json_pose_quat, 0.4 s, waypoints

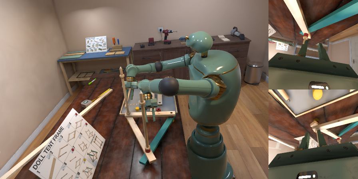R 588 42 150, 13 55 -82, -99 17 -4, 27. L 422 314 159, -12 71 -70, -98 -18 -1, 34. Base. Camera 346 1139 825, 15 -87 -48, -99 -11 -12
{"right": {"position": [0.588, 0.042, 0.150], "rotation": [0.238, -0.621, 0.725, 0.176], "gripper": 0.027}, "left": {"position": [0.422, 0.314, 0.159], "rotation": [0.251, -0.709, 0.589, 0.296], "gripper": 0.034}, "base": [0.000, 0.000, 0.000]}

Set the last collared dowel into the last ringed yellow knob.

{"right": {"position": [0.598, -0.113, 0.124], "rotation": [0.062, -0.671, 0.739, -0.001]}, "left": {"rotation": [0.252, -0.709, 0.589, 0.296]}}
